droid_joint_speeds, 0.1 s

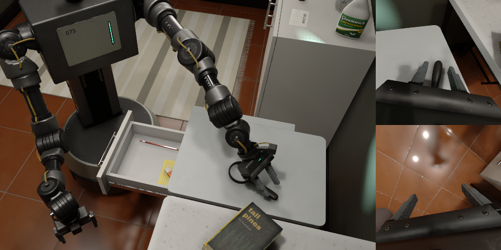R joints 29 0 16 75 -30 -105 14, 578 -315 469, 0 0 -100, 0 100 0, 110. L joints 93 3 -126 24 -43 0 -39, 876 271 721, 69 20 -69, 28 -96 0, 49. Torso joints 464. Camera 1219 -239 1708, -54 33 -77, 51 86 0

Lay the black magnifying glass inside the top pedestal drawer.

[-0.01, -0.01, 0.01, 0.02, 0.00, -0.01, 0.00, 0.00, 0.03, 0.05, 0.03, 0.12, -0.01, -0.07, 0.02, 0.56, 0.000]
